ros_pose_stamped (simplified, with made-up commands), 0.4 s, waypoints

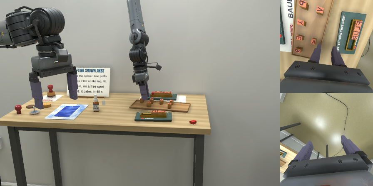R 459 -66 267, 1 1 -100, 16 -99 -1, 94. L 100 500 78, 12 9 -99, 68 -73 2, 36. Base. Camera 1224 -326 507, -78 55 -28, 58 81 -3
right_pose: {position: {x: 0.4594, y: -0.0663, z: 0.2670}, orientation: {x: -0.997, y: -0.078, z: -0.004, w: 0.005}}
right_gripper: {position: 0.0940}
left_pose: {position: {x: 0.1003, y: 0.4996, z: 0.0780}, orientation: {x: -0.927, y: -0.368, z: -0.074, w: 0.020}}
left_gripper: {position: 0.0359}
base: {forward: 0.0000, left: 0.0000, turn_left: 0.000}

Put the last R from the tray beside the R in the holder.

right_pose: {position: {x: 0.4594, y: -0.0664, z: 0.2670}, orientation: {x: -0.997, y: -0.078, z: -0.004, w: 0.005}}
left_pose: {position: {x: -0.0068, y: 0.5429, z: 0.0657}, orientation: {x: -0.935, y: -0.318, z: -0.150, w: 0.049}}
base: {forward: -0.0002, left: 0.0002, turn_left: 0.000}
